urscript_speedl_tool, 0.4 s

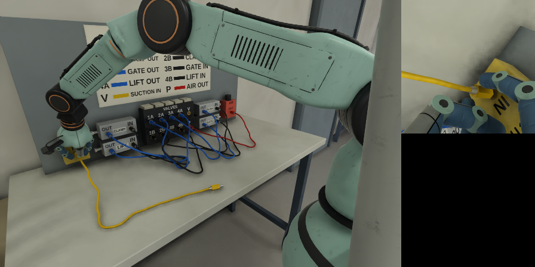R -414 335 630, -27 90 35, -56 -44 70, 34, tips 0 29 102, 21 12 147, -20 12 146. Base. Camera 413, 0 37 93, 100 1 0

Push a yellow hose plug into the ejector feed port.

speedl(in_tool([0.000, 0.000, 0.000, 0.00, 0.00, 0.00]), a=5)
rq_move(213)
set_thumb([0.000, 0.000, 0.000])
set_index([-0.018, -0.012, 0.003])
set_middle([0.018, -0.012, 0.005])
set_base([0.000, 0.000, 0.000])
